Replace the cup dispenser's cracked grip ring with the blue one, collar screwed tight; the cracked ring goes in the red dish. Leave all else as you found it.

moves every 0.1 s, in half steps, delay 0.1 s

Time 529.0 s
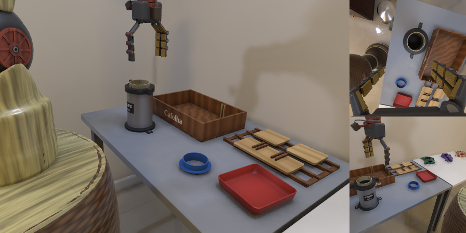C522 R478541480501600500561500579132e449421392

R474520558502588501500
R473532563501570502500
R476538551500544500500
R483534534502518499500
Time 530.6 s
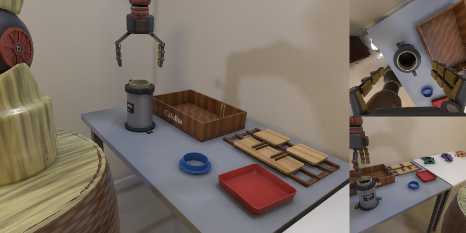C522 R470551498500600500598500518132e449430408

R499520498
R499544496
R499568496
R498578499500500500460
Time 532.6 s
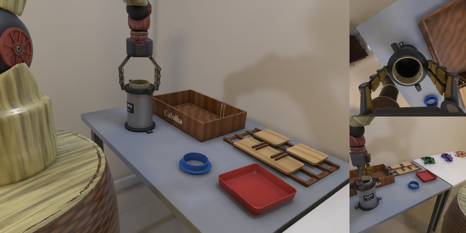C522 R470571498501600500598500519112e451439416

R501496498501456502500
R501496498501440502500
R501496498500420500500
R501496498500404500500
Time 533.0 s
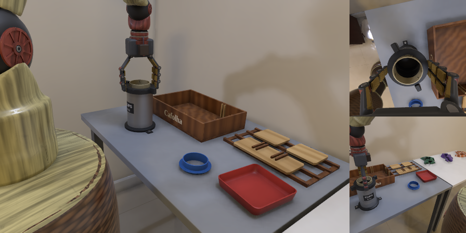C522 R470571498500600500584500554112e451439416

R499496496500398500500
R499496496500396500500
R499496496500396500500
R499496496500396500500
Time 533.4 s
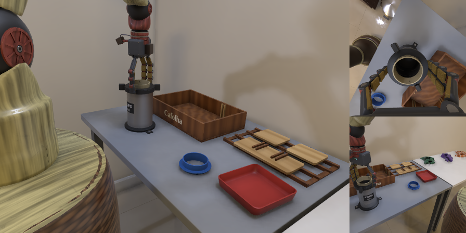C522 R470571498500600500523500597112e451438416

R499496496500398500500
R498496494500398500500
R500496494500396500500
R500496494500396500500
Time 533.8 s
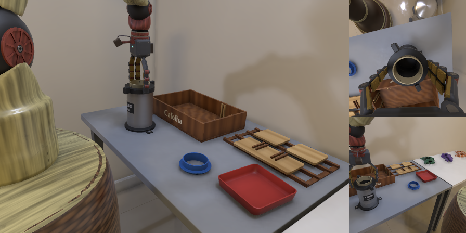C522 R470571499500600500448500586112e451438415

R500496494500396500500
R500496494500396500500
R500496494500396500500
R500496494498398501500
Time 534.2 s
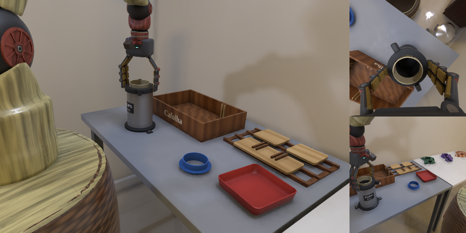C522 R470571499500600501406500533112e451438415

R500496494498398499500
R502496493499396498500
R502496493500396500500
R502496493499396498500
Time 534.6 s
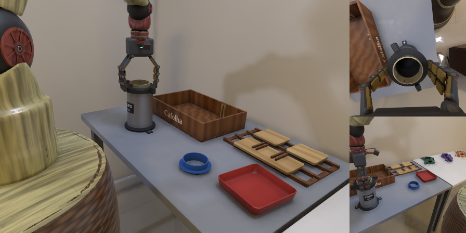C522 R469571499499600500414500449112e451438415

R502496493499396498500
R502496493499396498500
R502496493500396500500
R503496495502396499500
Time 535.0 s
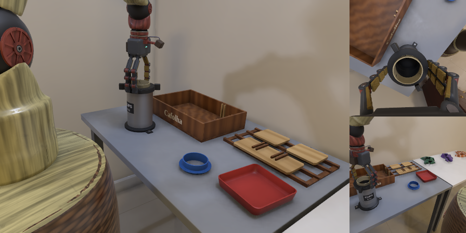C522 R469571498500600500475500403112e451438416

R503496495502396499500
R503496495502396499500
R503496495502398499500
R503496495502400499500
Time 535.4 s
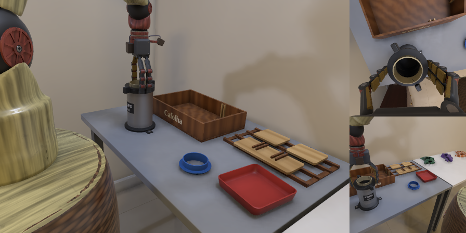C522 R469571498500600499551499414112e451438416

R503496497502414499500
R503496497502436499500
R503496497502464499500
hold
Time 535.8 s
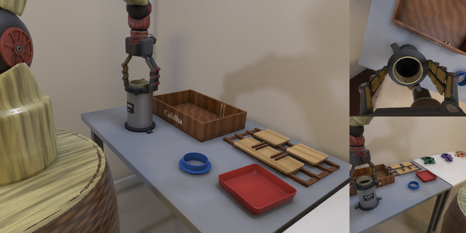C522 R469571498500600499589499455112e450438416

hold
hold
R503496497502500499520
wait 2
R501496498
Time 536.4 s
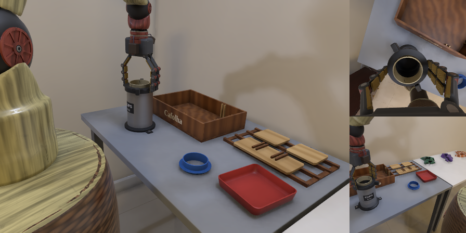C522 R470571498500600500590499457113e450438416

hold
hold
hold
hold
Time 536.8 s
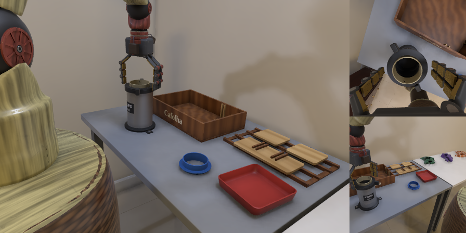C522 R470571498501600500590499457132e450438415

R501486498501518502500
R501466498501550502500
R499462498500576500500
R499478496500590500500
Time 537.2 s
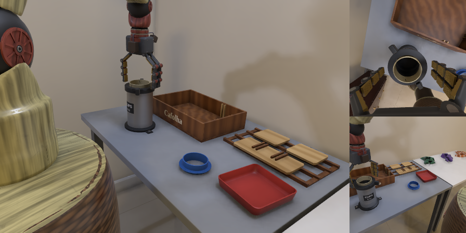C522 R470568498500600500581500442132e450437414

R499494496498596501500
R501498498500598500500
R502498499500598500500
R499496498500598500500
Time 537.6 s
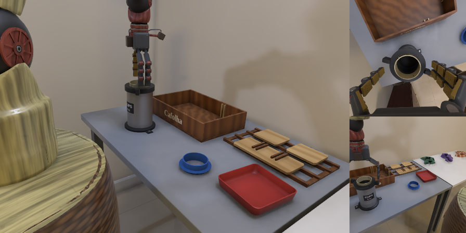C522 R470566498500600500533500406132e450436413

R501496496500598500500
R501496496500598500500
R501496496500598500500
R499496498500598500500
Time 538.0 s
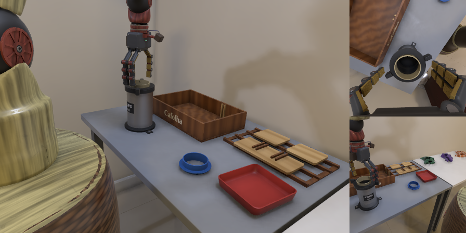C522 R470566498500600500452500412132e450436413

R499496498500598500500
R501496498500598500500
R501508498500592500460
R501528496500584500460
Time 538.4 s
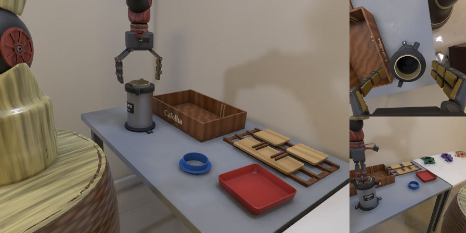C522 R470566498500600500405500469132e450436414

R499532496500562500460
R499514496500528500500
R501498498502506499460
R501494496502500501460
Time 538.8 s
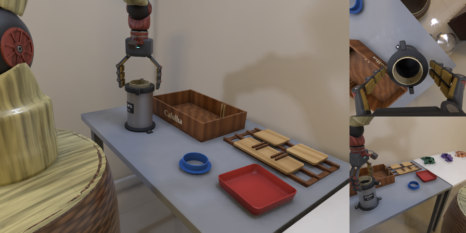C522 R469571498500600499401500513120e450439416

R501494496501500502460
R501496496498500501490
R501496496500500500490
R501496496501500502490
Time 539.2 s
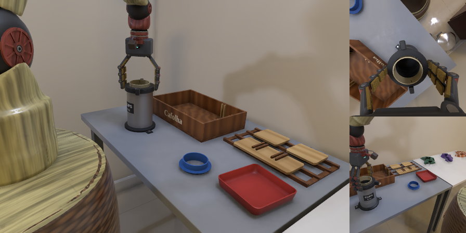C522 R470571498500600500401500514112e450438416

R501496496500486500500
R501496496500462500500
R501496496500434500500
R501496496500412500500
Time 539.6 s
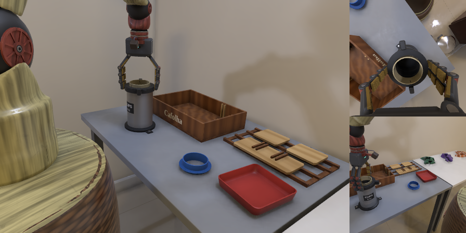C522 R470571498500600500400500501112e450438415

R501496496500398500500
R501494496500394500500
R501494496500396500500
R501494496500396500500
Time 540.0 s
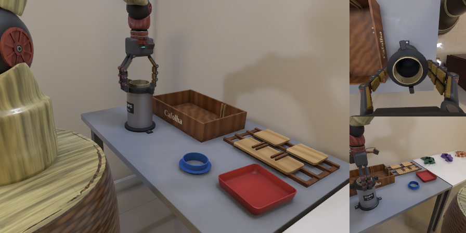C522 R470571498500600500424500435112e450438415

R501494496500394500500
R501494496500394500500
R501494498500394500500
R501494498500394500500
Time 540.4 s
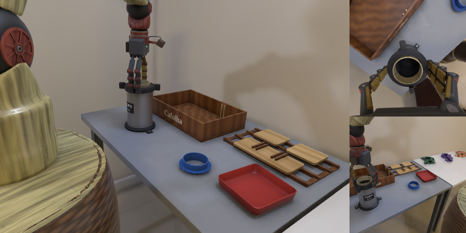C522 R469571498500600500493500400112e450438415

R501496498500396500500
R501496498500396500500
R501496498500406500500
R501496498500424500500
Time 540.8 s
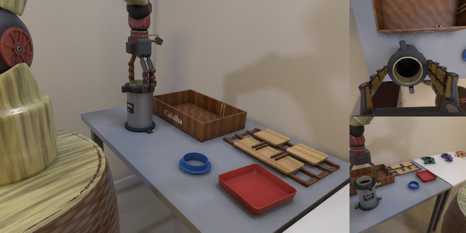C522 R470571498500600500566500425112e450438416

R501496498500448500500
hold
hold
R501496498500500500500
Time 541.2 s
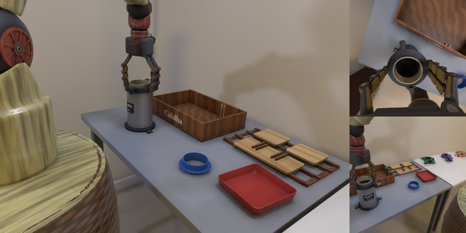C522 R470571498500600500590500457112e451438416

hold
R501496498500500500520
hold
hold
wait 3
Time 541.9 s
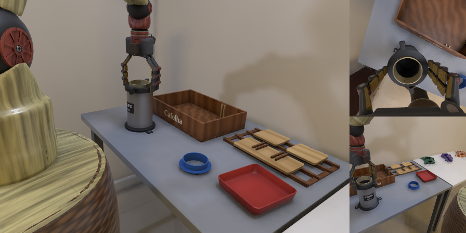C522 R470571498500600500590500457118e451438416

R499496496
hold
R499484496500518500500
R499466498500548500500
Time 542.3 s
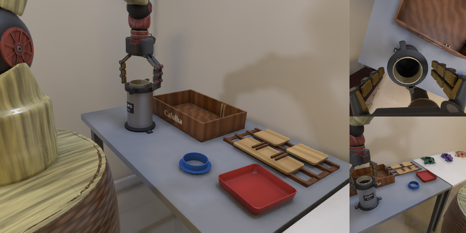C522 R470570498500600500589500455132e450438416

R501462498502578499500
R501478496500598500500
R501494496500606500500
R499498498500608500500
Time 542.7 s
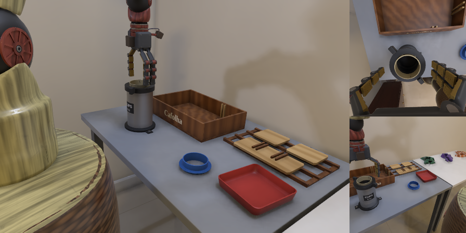C522 R470565498500600500547500412132e450436413

R499498498500608500500
R501496498500608500500
R501496496500610500500
R501496496500610500500
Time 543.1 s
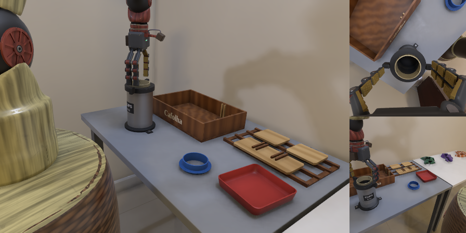C522 R470565498500600500467500406132e450436413

R501496498500608500500
R501496498500608500500
R499498498500608500500
R499496496500608500500
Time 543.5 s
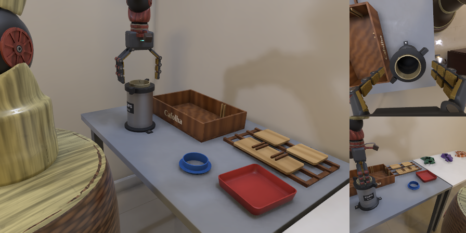C522 R470565498500600500408500460132e450436414

R501496496500608500500
R501496496500610500500
R501496498500610500500
R499496498500608500500
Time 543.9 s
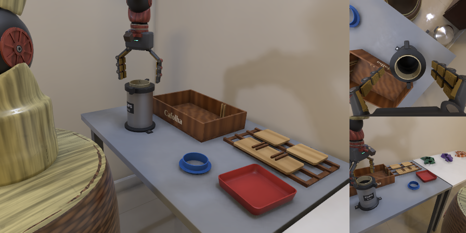C522 R470565498500600499409500541132e450436414

R499496496502608499500
R499496496502608499500
R501496496500608500500
R501496498501608502500
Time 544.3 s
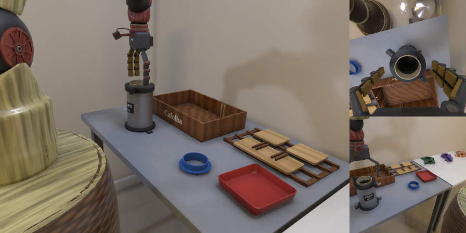C522 R469565498500600500468500595132e450436413

R501496498500610500500
R501496498500610500500
R499496496500608500500
R499496496500608500500
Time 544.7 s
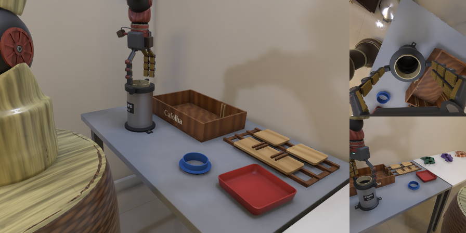C522 R470565498500600500548500588132e450436413

R499508496500602500460
R499528498500588500460
R501532498500562500460
R501516498500528500500
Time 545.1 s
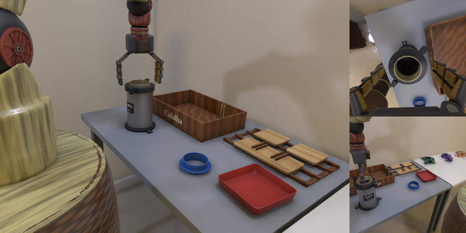C522 R470569498500600499594500535131e450437415

R501498498502506499460
R499494496502500499460
R499494496502500499460
R501496496500500500490
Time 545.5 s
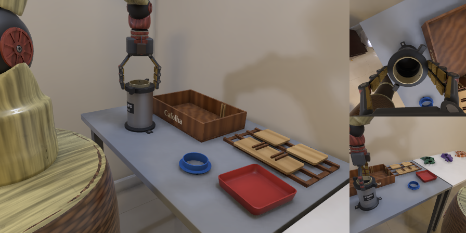C522 R469571498500600500596500528112e451438415

R501496496499500498490
R501496496499498498490
R501496496500486500500
R501496498502462499500
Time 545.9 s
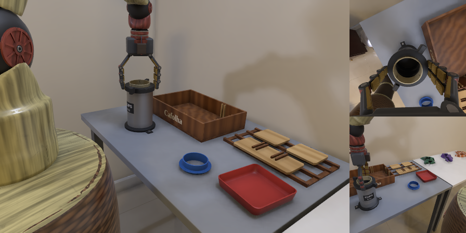C522 R469571498500600500596500529112e451438415

R501496498502436499500
R501496498502414499500
R501496498502402499500
R501496498502398499500
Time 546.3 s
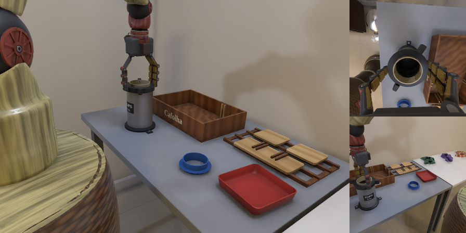C522 R469570498500600500568500573112e451438415

R501496498502398499500
R501496498502400499500
R501496498502400499500
R501496498502400499500
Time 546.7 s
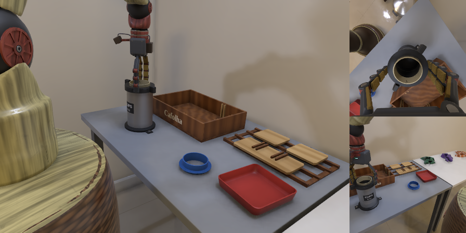C522 R469570498500600499498501600112e451438416

R501496498502398499500
R501496498502398501500
R501496498502400501500
R501496498502400501500
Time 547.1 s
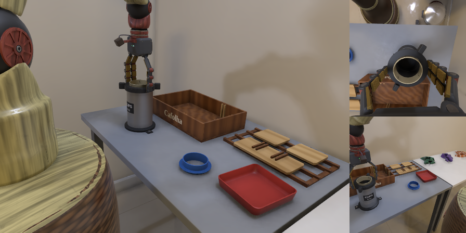C522 R470570498500600499429501571112e450438416

R501496498501398502500
R501496498501398502500
R499496498501400502500
R499496498501400502500
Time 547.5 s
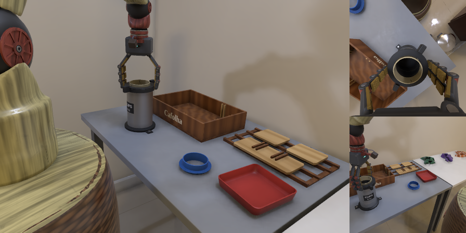C522 R470570498501600500400501502112e450438415

R499496498501398502500
R499496498501398502500
R499496498501400502500
R499496498499400502500
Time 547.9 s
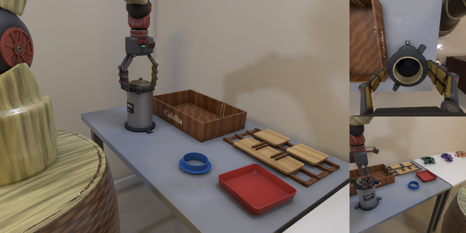C522 R470570498501600500426501432112e450438415

R499496498498398501500
R499494496498398501500
R499490496498422501500
R501490498500464500500
